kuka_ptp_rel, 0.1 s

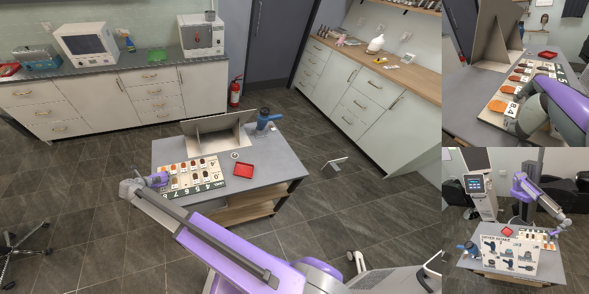R joints -79 76 219 -50 -85 154, 356 655 26, 48 35 -81, 59 -81 1, 18, tips 15 21 122, 15 73 123, 6 34 80, -8 30 74, -17 31 64. Torso joints 663. Base. Head 20 50. Camera 27 200 818, 60 22 -77, 34 -94 0

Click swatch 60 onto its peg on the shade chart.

GRIP(17.0)
SET_middle({middle_x -0.5, middle_y -0.9, middle_z 1.6})
SET_little({little_x 0.0, little_y -0.1, little_z -2.9})
